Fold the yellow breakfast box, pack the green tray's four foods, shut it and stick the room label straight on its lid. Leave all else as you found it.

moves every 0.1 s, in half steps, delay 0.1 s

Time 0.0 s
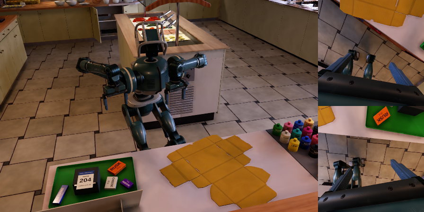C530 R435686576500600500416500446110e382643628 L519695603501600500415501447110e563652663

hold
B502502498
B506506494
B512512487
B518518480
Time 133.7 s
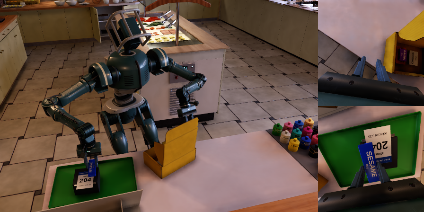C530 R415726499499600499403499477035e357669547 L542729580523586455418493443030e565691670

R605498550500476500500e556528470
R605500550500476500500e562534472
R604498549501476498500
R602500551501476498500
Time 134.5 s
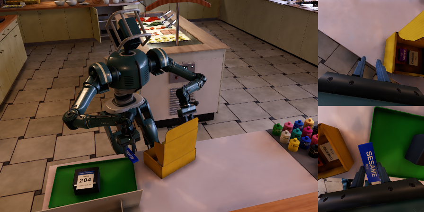C530 R462725522500600500418500443035e392684535 L542729580523586455418493443030e565691670

R599504558
R599506555e594512502
R600512544e598506507
R601522527
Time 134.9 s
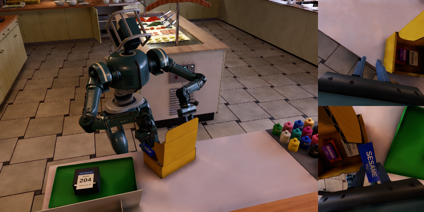C530 R481726533500600500420500439035e407686535 L542729580523586455418493443030e565691670

R590544498
R569564475498498499500
R538578474
R513580487
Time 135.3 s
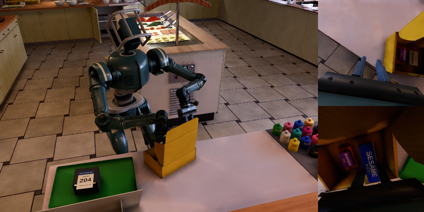C530 R500735534499600500421500439035e425688539 L542729580523586455418493443030e565691670

R498568496
R498550499
R498528499
hold
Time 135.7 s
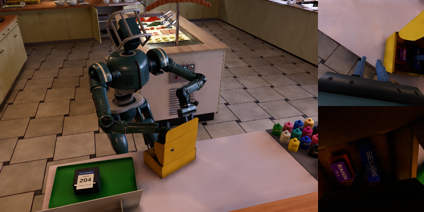C530 R501749532500600500421500439035e427693542 L542729580523586455418492443030e565691670

hold
hold
R500502500500500500510 L492502494497500498508
R500500500 L481502488496498495500
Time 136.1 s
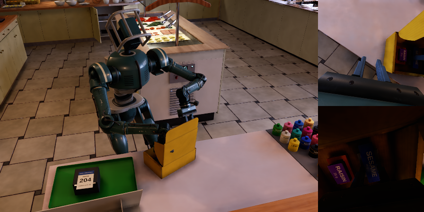C530 R501750532500600500421500439035e427694542 L542729580523586455418492443030e565691670

R500494500 L478504486496498495500
R500484500 L479504484496498495500
R500462500 L480504487496498492500
R500442500 L478502486496498492500
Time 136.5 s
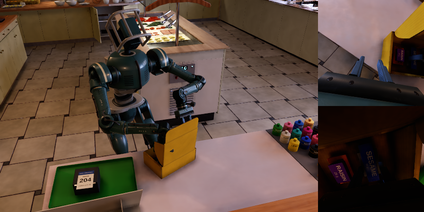C530 R501748532500600500421500439045e427693542 L538729576528584453419494442038e562694665

R501432498 L478502486496498495500
R499432502500498500508e499468484 L480504487496498495500
R491430508499486494500 L478504486495498494500
R482428514496472489500 L478502486495498494500
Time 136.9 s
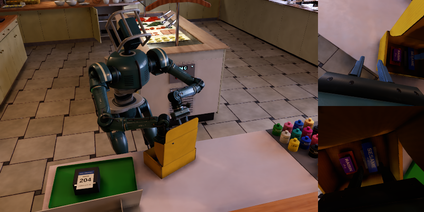C530 R501736532500600499421500438046e427688539 L534730574532581451419496441038e560696661

R479428517495466486500 L478502486496498495500
R482426514495464486500 L479504484496500495500
R487428510494464485500 L481504485496498492500
R491430506494464485500 L480502487496498492500
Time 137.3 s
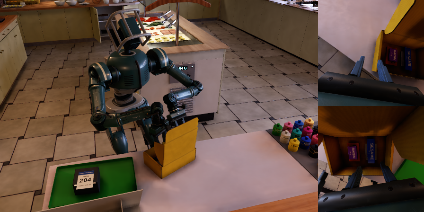C530 R497720535510599497438504422053e419683535 L529731571536578449420498440038e557699656

R496432502495464486500 L478502486496498495500
R501432498495464486500 L480504487496498495500
R505434496495464486500
R506432495495466486500
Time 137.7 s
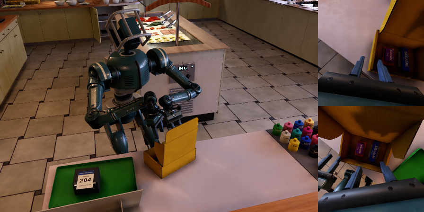C530 R496705536522597496462505408053e414678533 L525731568541575447421500439038e553701651

R506434495494466485500 L500500500
R508436493494464485500
R514440491494464485500
R523442487495464486500
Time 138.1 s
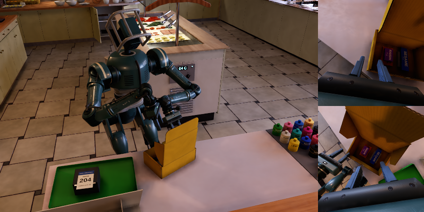C530 R497689535535594500491503400053e412672531 L524731568541574447421500439038e553702651

R529446485495464486500
R533452483494466485500
R538454484494466485500
R542456482494464485500
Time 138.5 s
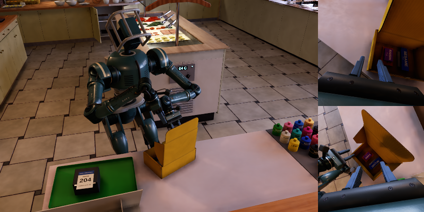C530 R503679532543590506514499401053e416669531 L524731568541574447421500439038e553702651

R548460474494464485500
R554468466494464485500
R567480455494466485500
R576492447494468485500
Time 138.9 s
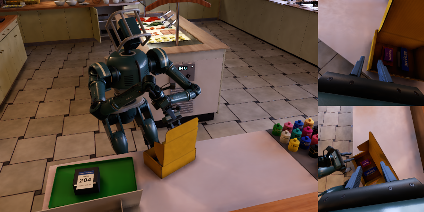C530 R515670525550585516543491410053e428663533 L524731568541574447421500439038e553702651

R570502448494474488500
R560506455494480491500
R553506460495482494500
R536504472496490495500
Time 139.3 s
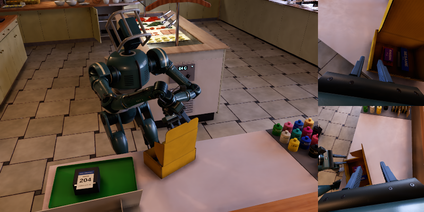C530 R528669516553581522557485419053e439657537 L524731568541574447421500439038e553702651

R514502488497496498500
hold
hold
R500502500
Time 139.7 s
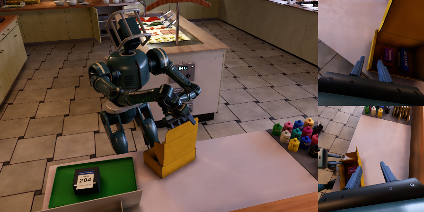C530 R533670513554581524561482422053e446652541 L524731568541574447421500439038e553702651

hold
hold
L502500501
hold
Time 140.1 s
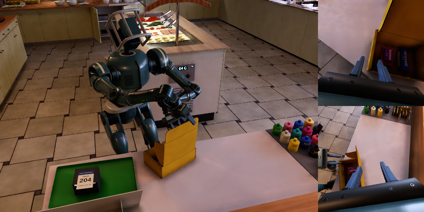C530 R533670513554581524560482422053e446652540 L524731568541574447421500439038e553702651

hold
hold
R499516502 L516526479e502496497
R499530502499502502500 L530548460
R499538502498502503500 L532552454
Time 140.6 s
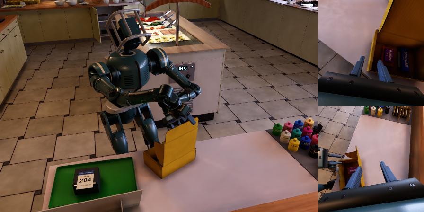C530 R532671513554581524560482422053e445653540 L525733566541574447421500439038e553701651

R498536503 L526546462
R498534503500500503500 L521538469
R499534502499502504500 L517528475
R500522503 L510516487
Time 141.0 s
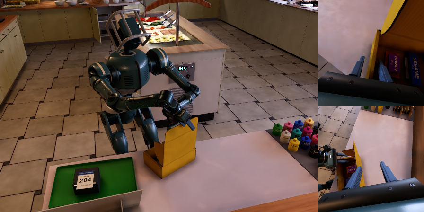C530 R532679513553582522560483422053e443659539 L532743558541574447421500439038e551703649

hold
hold
L501500498500502500462
hold
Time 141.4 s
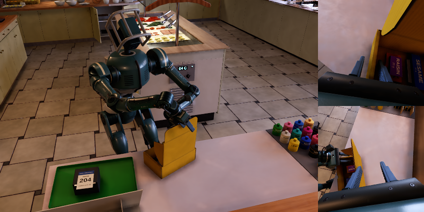C530 R532681513552583522560483421052e443660539 L533745556541574447421500439038e551703649

hold
hold
hold
hold
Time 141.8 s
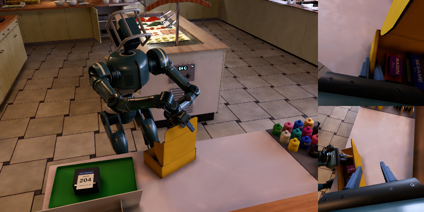C530 R532681514552583522560484421052e443660539 L532745556540574446420500440009e551703649

hold
L502502501
L502506501
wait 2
R482512527500500507500e470518487
R459516557499502514500e448530476
R450522572501502518500
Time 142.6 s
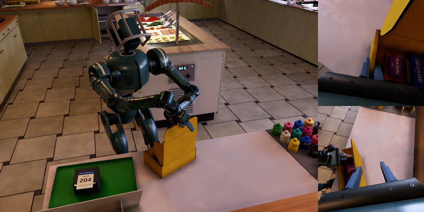C530 R529681517549585521560485421052e438662537 L532745556540574446420500440009e551703649

R451528574503502520500
R453534572503500522500
R455538569503500522500 L500506500500500500500
R464532550501500518500
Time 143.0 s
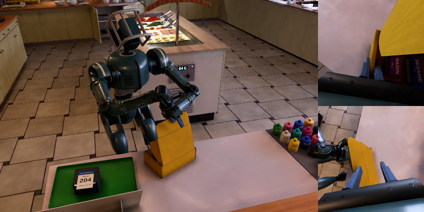C530 R519685531537590522560494420052e432667535 L533745556540574447420500440009e551703649

R476526535498500516500
R482530527
R485536526 L504508501
R487542520
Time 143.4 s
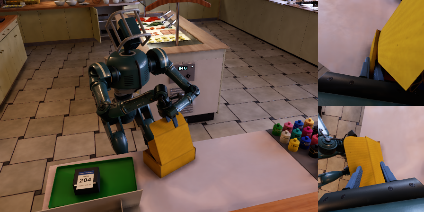C530 R513691539527594520560500420052e429670534 L532745556540573445419499441009e551703649

R492546517
R497548508
R500548503
R504546495
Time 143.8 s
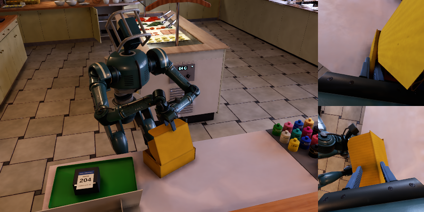C530 R511699541528594521560500420052e426676534 L532745556539574445419499441009e551703649

R507544490
R510546487
R511542486
R507532488
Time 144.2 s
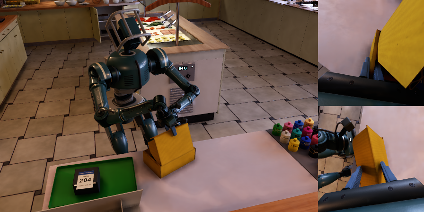C530 R512707540528594521560500420054e426679536 L532745556540574445419499441009e551703649

R503524490
hold
hold
hold
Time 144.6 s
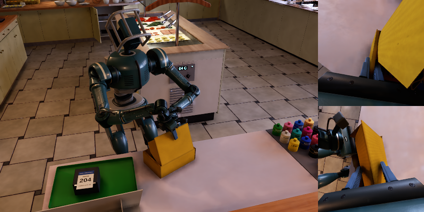C530 R513710538528594521560500420053e426680536 L532745556540574445420499441009e551703649

L504506501503496500517
hold
hold
hold
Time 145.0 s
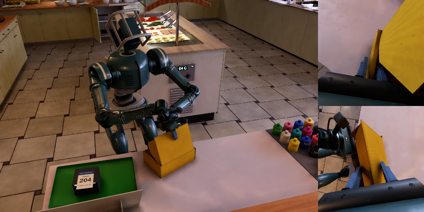C530 R513710538528594521560500420053e426680536 L533746556540574447420500440025e551703649

L498496503500500500500
L484472518
L469446537500502500500e516488509
L462434546e517484508
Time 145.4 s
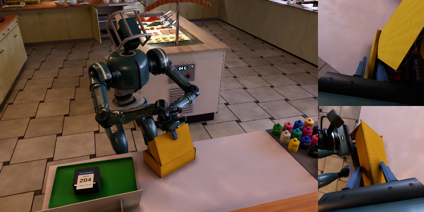C530 R513710538527594521560500420053e426680536 L530742559540574446420500440026e551703650

R498506499497500500500 L468438549502502501474
R490514507488502493500 L501458548503506510500
R479524517478502486500e445520493 L536480545505510519500
R476530522472502481500e434524495 L553492546507510523500
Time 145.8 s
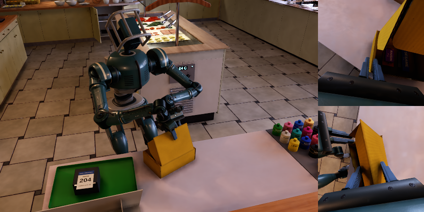C530 R511712540533594513559490420054e421682535 L529731570532578446418495444002e558698658

R480532520471500478500 L553492546507510523500
R484534518471500478500 L552492544505512524500
R485536516470500480500 L548492542503510522500
R487538513470500480500 L531494526502506514500
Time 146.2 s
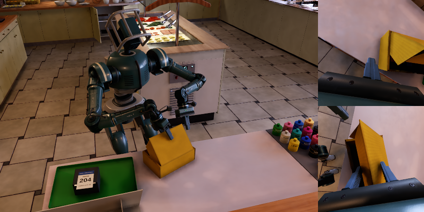C530 R507719545548588493555464425054e409688536 L540729580514584447415483450000e565690676

R489538511470500480500 L511498509
R491538508471498478500
R494536508475498481500
R496528505480500487500
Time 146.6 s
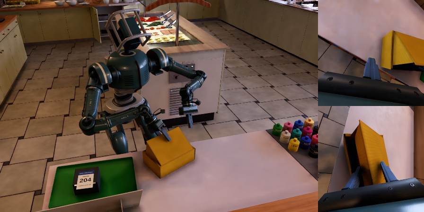C530 R505725547560577477549443434054e402693538 L542729581512584448415482451000e566689678

R498520503488500493500
R499510502503500502500
R498504503519500515509
R495500504525500519500
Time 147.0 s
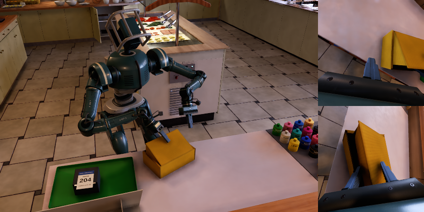C530 R505728548562575474547439436054e399696541 L542729581512584448415482451000e566689678

R492498507527500521518
R493498510527500521500
R494496511524500518500
R494498508516500512500
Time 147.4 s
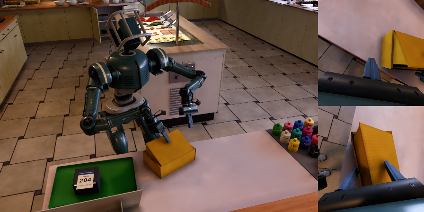C530 R503728550549586490555460426076e403693538 L542729581512584448415482451000e566689678

R495504506
R494514508506500505500
R490526513510500507500
R490532513508500506500
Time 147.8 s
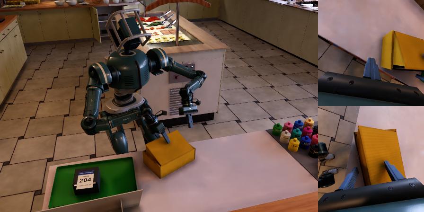C530 R502729552545589496556468424076e405692538 L542729581512584448415482451000e566689678

R493534510505500504500
R496532505
R498530503
R498520503
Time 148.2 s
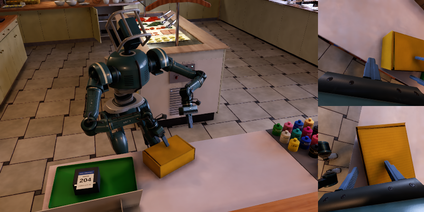C530 R501737553543590499557472423076e404695540 L542729581512584448415482451000e566689678

hold
R499506502502500501500
hold
R499502502 L500498500
R500486500 L500482500
R500464500503500502460 L500466500
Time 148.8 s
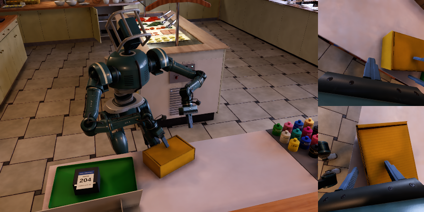C530 R501737554543590499557472423076e404695540 L542728581512584448415482451000e566688678

R503434500502500501460 L500472500
R503422500500500500460
R500446500500500500461
hold
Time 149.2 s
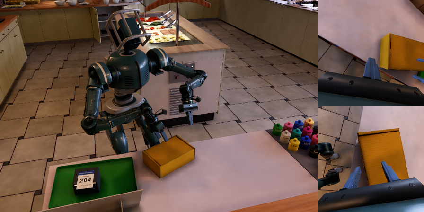C530 R501725554543590499557473423056e406691537 L542724581512584448415482451000e567687678

R500500500
hold
hold
hold
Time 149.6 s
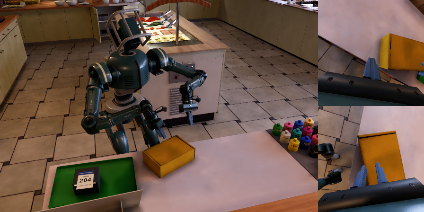C530 R501723554542591500557473423026e406690537 L542724581512584448415482451000e567687677

B500500502
B499498509
B497496520
B495494531
